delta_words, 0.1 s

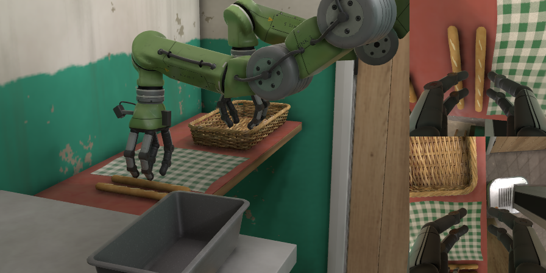R 88 354 1389, 0 100 0, 89 0 -46, 37, tips 18 -27 147, 18 26 146, -18 26 146, -18 -27 147. L -128 410 1195, -5 99 -9, 46 10 88, 34, tips 18 25 147, 18 -25 147, -18 -25 147, -18 25 147. Base. Camera 452, -1 27 96, 100 2 0

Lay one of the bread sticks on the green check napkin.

R open 1i500501500m500501500r500500500 L down 14 open 1t500500500i500499500m500499500r500501500 B500500500
